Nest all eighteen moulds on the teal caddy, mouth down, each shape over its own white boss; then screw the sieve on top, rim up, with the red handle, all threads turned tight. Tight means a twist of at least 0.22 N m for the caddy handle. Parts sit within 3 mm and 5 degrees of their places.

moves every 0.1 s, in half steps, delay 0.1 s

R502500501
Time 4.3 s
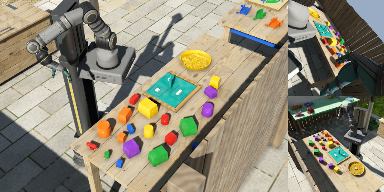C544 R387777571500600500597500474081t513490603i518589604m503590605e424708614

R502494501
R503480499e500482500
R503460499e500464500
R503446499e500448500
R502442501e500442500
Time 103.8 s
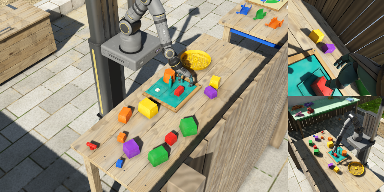C544 R553812600500600502590501457046t512510604i517568605m503569605e501699642

R559502497500452500500e521526471
R559502497500452500500e528528477
R557502497500450500500
R557502497500450500500
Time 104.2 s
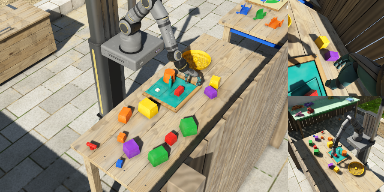C544 R563812600500600501598500482046t512510604i517568605m503569605e504703637

R556502496500452500500
R557504499500452500500
R557504499498452499500
R557502497498452499500
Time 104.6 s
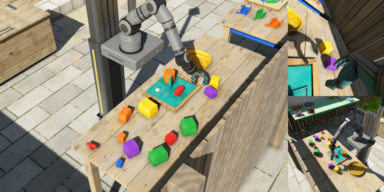C544 R572813600500600501600500509046t512510604i517568605m503569605e509708634

R557502497500452500500
R557502497500452500500
R557502499500452500500
R555504498499454497500
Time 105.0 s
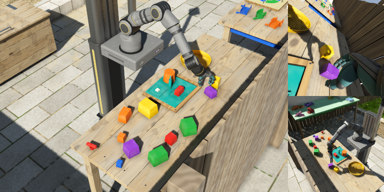C544 R581813599499600501594500535046t512510604i517568605m503569605e515716631

R547510498499458497500
R538518499498466499500
R523518499500478500500
R513514500
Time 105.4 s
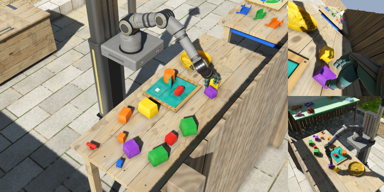C544 R589815599500600500583500555046t512510604i517568605m503569605e521725629

R504508499
hold
hold
hold
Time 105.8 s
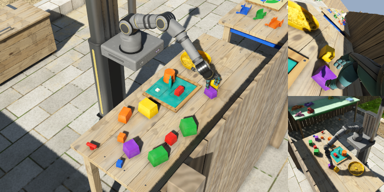C544 R590817599500600500582500558046t512510604i517568605m503569605e522729628

hold
hold
hold
R496498499
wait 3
R501500498
hold
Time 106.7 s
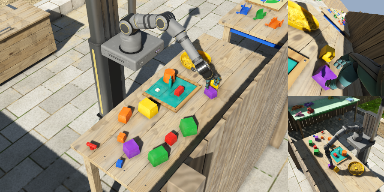C544 R589817599500600500582500558046t512510604i517568605m503569605e522729628

hold
R500506500
R501514498
R501526498
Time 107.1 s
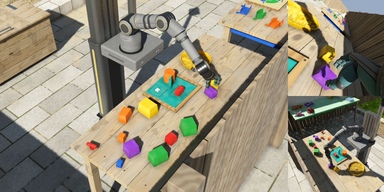C544 R590817599500600500582500558046t512510604i517568605m503569605e522729628

R501536498t500504500i500497500m500497500
R500540500t500510500i500492500m500492500
R500538500t500502500i500497500m500496500
R498526499t501506499i500497499
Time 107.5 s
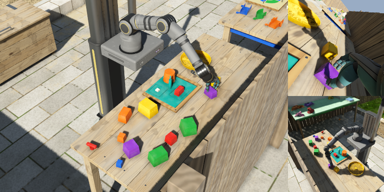C544 R590823599500600500582500558036t512515605i517564606m503564605e523732627

R498514499500502500500t501510498i500495499m500498499
Rt501514498i500492499m500496499
Rt501512498
Ri500492499
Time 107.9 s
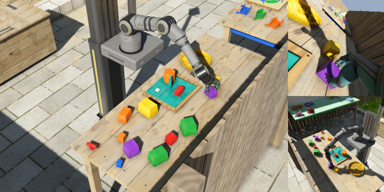C544 R590825599500600500582500557033t513518604i518563605m503564605e523734626

hold
R498498499
R494474500500504500500
R485448500500512500500
R468442501500526500500
R451452502500538500500
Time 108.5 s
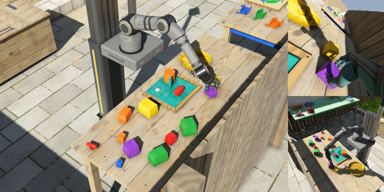C544 R589822599500600500583500555033t513518604i518563605m503564605e523731627

R441468503500546500500
R437478501500550500500e453424517
R434482503500550500500
R432484502500552500500
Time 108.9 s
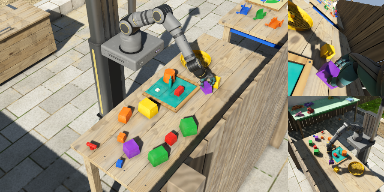C544 R581816599500600500594500535033t513518604i518563605m503564605e517718630

R434484503501550503500
R434484503501552503500
R435484501501550503500
R434484503500552500500
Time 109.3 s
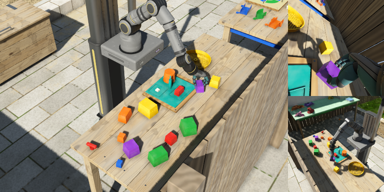C544 R571813599500600500600500507033t513518604i518563605m503564605e509709633

R434484503500552500500
R432486502499552502500
R434486503499550502500
R434486503499552502500
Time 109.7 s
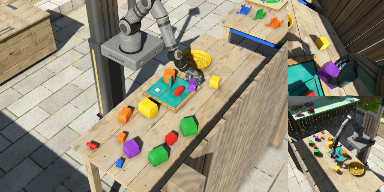C544 R561810600500600500598500479033t513518604i518563605m503564605e502702637

R434484503500552500500
R437486501502550501500
R445496502502544501500
R456506501502536501500
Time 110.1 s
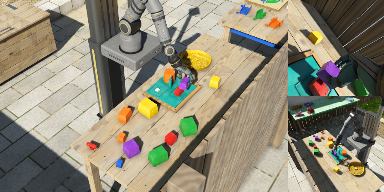C544 R550808600500600500588500453033t513518604i518563605m503564605e497697644

R471512499499524502500
R484510499
hold
R499504497500502500500
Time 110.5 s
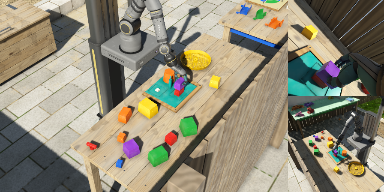C544 R544809600500600500579500439033t513518604i518563605m503564605e498696647

hold
R501500498
hold
hold
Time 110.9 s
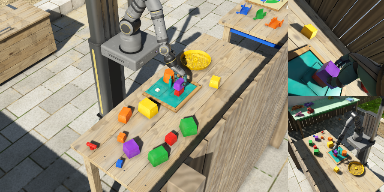C544 R544810600500600500579500439033t513518604i518563605m503564605e498696647

R501510498503500499500
R501524498505502497500
R499544497
R499560497
R499560497
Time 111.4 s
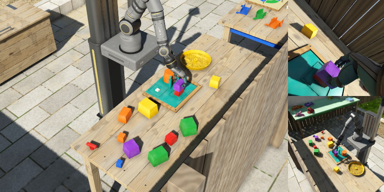C544 R544813600501600502579501438033t513518604i518563605m503564605e501698645

R501552498t500508498i500494499
R500534500t500503500i500498500m500499500
R500518500t500499500i500501500m500501500
Rt500499500i500502500m500502500
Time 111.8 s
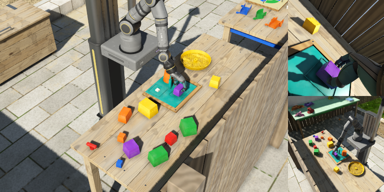C544 R544821600501600502578501438034t512517604i518563605m503564605e508703642

Rt500499500i500502500m500502500
Rt500498500i500502500m500503500
Ri500502500m500502500
Rt500497500i500501500m500501500
hold
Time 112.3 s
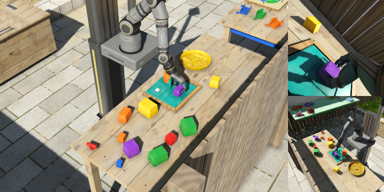C544 R544822600501600502578501438040t512514604i518566605m503567605e509704642

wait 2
R495474494t501497500i500502500m500502500
R488450484500498500500
R465446456500496500500t500494500i500506500m500505500
R443458428500492500500t500495500
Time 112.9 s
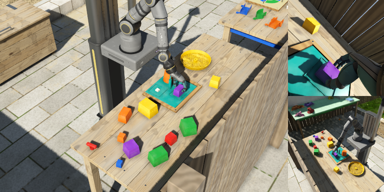C544 R544819599501600502579501438044t513511604i518568605m503568605e506702642

R422474407500490500500e445494454
R412482398498490499500
R403486399497490501500
R398488404499488502500
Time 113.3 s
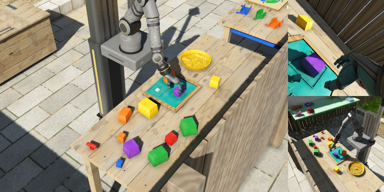C544 R534814587501600502581500442053t513506604i518572605m503572605e497700636

R392490410499488502500
R388490415499488502500
R384490422499488502500
R379488429499488502500
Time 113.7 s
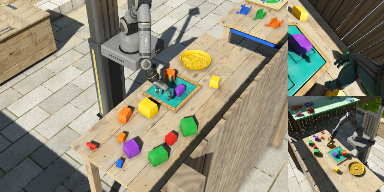C544 R518812572501600501585500447053t513506604i518572605m503572605e492702629

R375488436500488500500
R371488444500488500500
R369488451500488500500
R366488459499488502500
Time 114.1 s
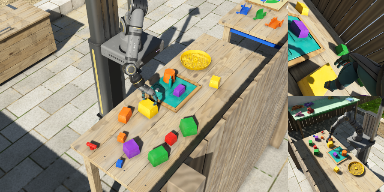C544 R498810561501600501588500453053t513506604i518572605m503572605e487706622

R366490467497488501500
R370498473497488501500
R395520482
R426540488500494500500
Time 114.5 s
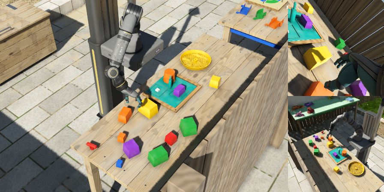C544 R477809555500600500591500459053t513506604i518572605m503572605e480711615

R458540493
R482530497
hold
hold
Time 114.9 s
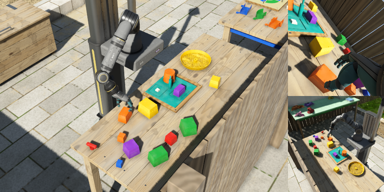C544 R468814553500600500592500461053t513506604i518572605m503572605e475716610

hold
hold
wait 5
R502506501
R502514501
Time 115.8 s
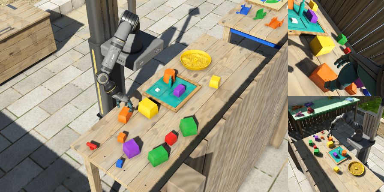C544 R467815553500600500592500461053t513506604i518572605m503572605e475717609

R502528501
R502536501t500504500i500497500m500497500
R502542501t500509500i500491500m500492500
R500538500t500503500i500499500m500499500
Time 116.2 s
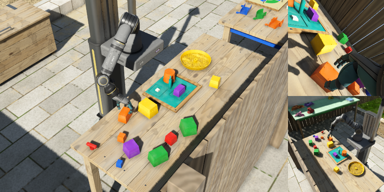C544 R468819553500600500592500461050t513508604i518571605m503571605e475719608

R500528500t500506500i500497500m500498500
Rt500499500i500496500m500496500
hold
Rt500502500i500499500m501500500
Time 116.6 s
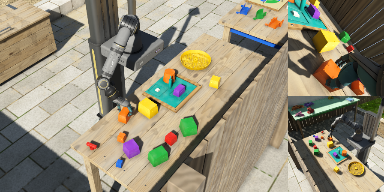C544 R468823553500600500592500461043t513511604i518567605m503567605e475722606

Rt501509500i500499500m500501500
Rt501514498i500496499m500500499
R502496501t501514498i499494499m500497499
R503470499i499491499m500495499
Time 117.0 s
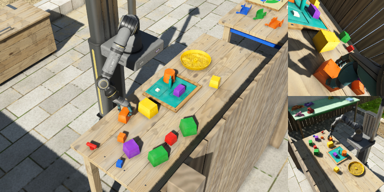C544 R468823554500600500592500461041t513514604i518567605m503568605e475722606

R504436501m500494499
R516404509
R535386521500502500500i500491499
R565396539500506500500
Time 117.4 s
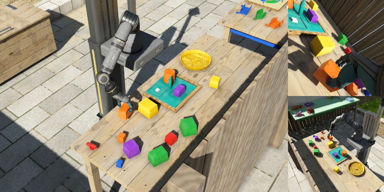C544 R469814554500600500592500461041t513514604i517567605m503567605e476717609

R590418555500508500500
R610450565500510500500
R620474573500512500500
R625488576502512501500
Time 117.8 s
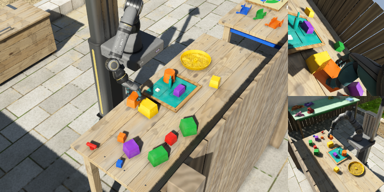C544 R483801562500600499590500457041t513514604i518567605m503567605e481704623

R626494579503512499500
R626496579503512499500
R628496579500512500500
R626496579500512500500
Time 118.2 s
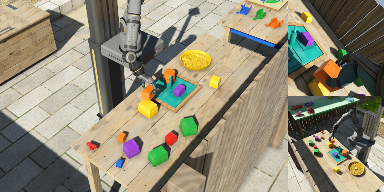C544 R503800574500600500587500451041t513514604i518567605m503567605e484696636

R626496579500512500500
R626496579501512498500
R627496577501512498500
R627498577500512500500
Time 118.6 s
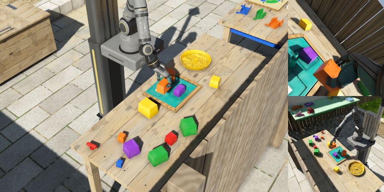C544 R523800587500600499583500445041t513514604i518567605m503567605e485692645

R621504575502512501500
R598526564502510501500
R569544546t499512498
R539544524
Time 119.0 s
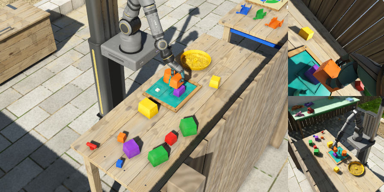C544 R541801598500600500580500440041t513514604i518567605m503567605e488692650

R518532510
hold
hold
R501502498500502500500
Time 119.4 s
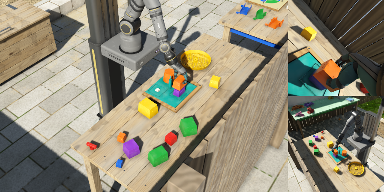C544 R545806600500600500579500439041t512513604i518566605m503567605e495695649

hold
hold
hold
R498506499501502498500t502512498
R498514499501504498500
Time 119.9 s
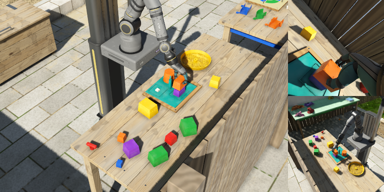C544 R545807600500600500579500439041t512513604i518566605m503567605e496695649

R498528499
R500542500503504499500
R501554498
R501560498
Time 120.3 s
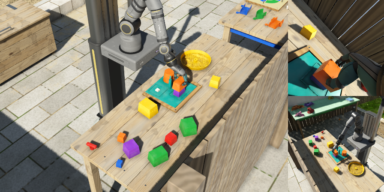C544 R544810601501600501578500437041t513513604i518566605m503567605e500697648

R501556498500500500500
R499544497t500510499i500494500m500497500
R498528499t500503500i500498500m500499500
Rt500499500i500501500m500501500
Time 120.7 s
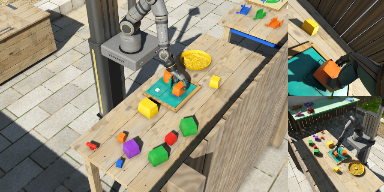C544 R545819600501600501577500437041t513513604i518567605m503567605e508702646

R500506500t500499500i500501500m500501500
Rt500498500i500502500m500502500
Rt500498500i500502500m500503500
Rt500497500i500503500
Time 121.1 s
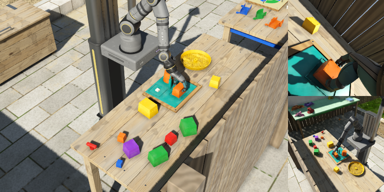C544 R544821601501600501577500437045t512511604i518568606m503569605e510703645

Ri500502500m500501500
Ri500501500
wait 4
R499500497
hold
hold
hold
R498482499t500497500i500502500m500502500
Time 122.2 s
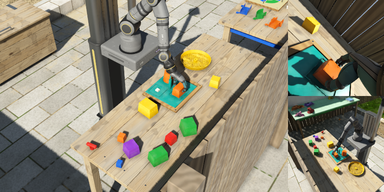C544 R544821600501600501577500437050t512508604i518571606m503571605e510703645

R498464499
R498440499
R498426499
R501430498
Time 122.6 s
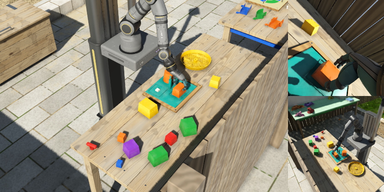C544 R544817600501600501577500437053t512506604i518572606m503572605e506700646

R501442498
R501462498
hold
hold
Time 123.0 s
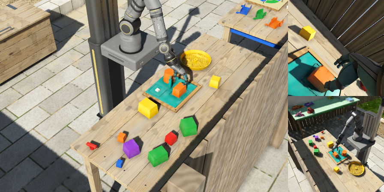C544 R544807600501600501577500437054t512506604i518572606m503572605e496695649

hold
hold
B500499500
B500492500
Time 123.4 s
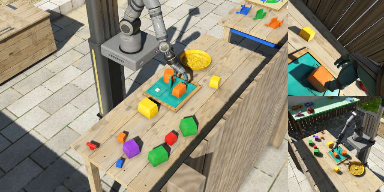C544 R544806600501600501577500437054t512506604i518572606m503572605e495694649

B500480500
B500466500
B500454500
B500445500
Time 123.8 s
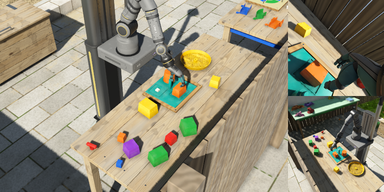C544 R538806592501600501577500437054t512506604i518572606m503572605e490694643

R499500497 B500441500
B500441500
B499444500
B499450500
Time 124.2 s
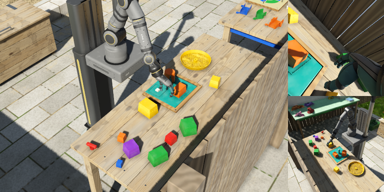C544 R522806572501600501577500437054t512506604i518572606m503572605e475694623

B500460499
B500473499
B500488500
hold
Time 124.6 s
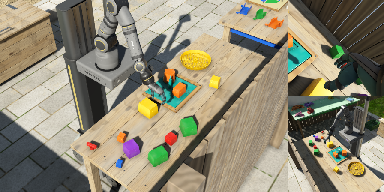C544 R512806560501600501577500437054t512506604i518572606m503572605e464694609

hold
hold
hold
hold
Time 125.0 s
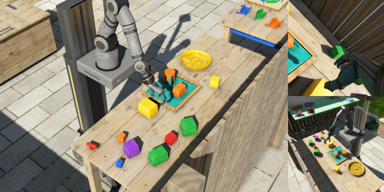C544 R513806560501600501577500437054t512506604i518572606m503572605e463694609

hold
R500500466500506500500
R498502432500512500500t500497500i500503500m500503500
R498504393500518500500t500496500i500504500m500504500
R498506370500522500500
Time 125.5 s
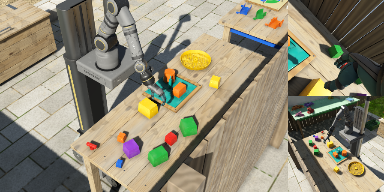C544 R512806557501600501576500435055t512505604i518573606m503573605e464695607

R497508355499524502500
R496510350499524502500
R496508350497522501500
R496504350498522499500
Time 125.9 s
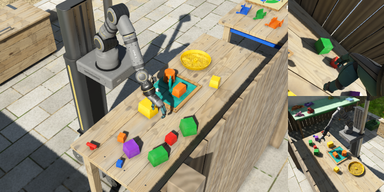C544 R512808536499600501568501426061t512502604i518576606m503576605e464701593

R497500348497520497500
R496498344499518497500
R496500344499516497500
R495504346499514497500
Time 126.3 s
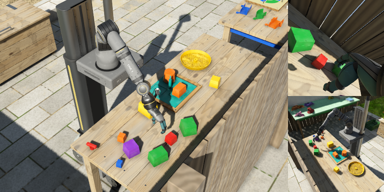C544 R512809512499600500559501419061t512502604i518576606m503576605e452712574

R496512365498512499500
R494522389500508500500
R496524425500506500500
R498520460
